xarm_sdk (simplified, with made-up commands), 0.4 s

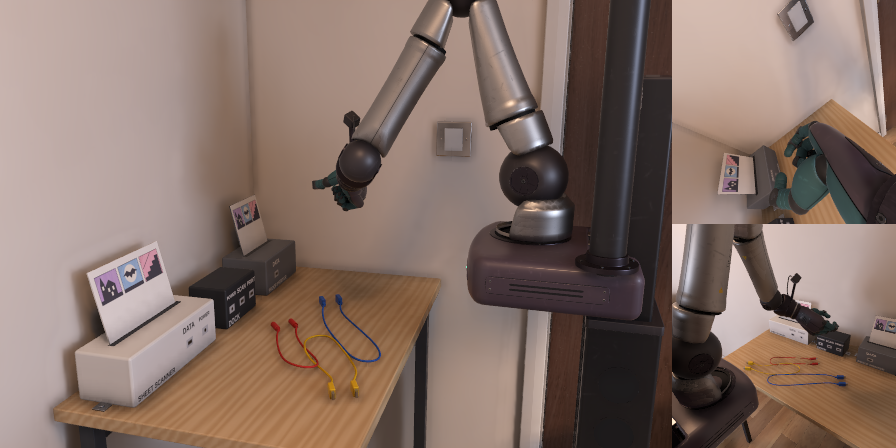R 496 -128 284, 87 -34 -35, -45 -85 -29, 14, tips 17 25 106, 18 65 107, 6 43 74, -10 40 66, -21 39 60. Base. Camera 8 1177 551, 33 -91 -24, -94 -33 -1
arm.set_servo_cartesian([495.6, -128.3, 284.0, -140.8, -63.1, -63.9])
arm.set_gripper_position(124)
arm.move_thumb(16.9, 24.9, 106.1)
arm.move_index(17.6, 64.8, 107.2)
arm.move_middle(6.0, 43.2, 74.0)
arm.move_ring(-10.3, 40.2, 66.0)
arm.move_little(-21.1, 39.0, 59.7)
base.move(0.0, 0.0, 0.0)

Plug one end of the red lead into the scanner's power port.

arm.set_servo_cartesian([525.9, -50.1, 184.2, -162.6, -43.6, -46.1])
arm.set_gripper_position(91)
arm.move_thumb(17.3, 28.4, 106.9)
arm.move_index(17.6, 65.5, 107.0)
arm.move_middle(6.0, 43.3, 74.0)
arm.move_ring(-9.4, 40.2, 66.3)
arm.move_little(-21.1, 39.0, 59.5)
base.move(-0.2, 0.1, 0.0)
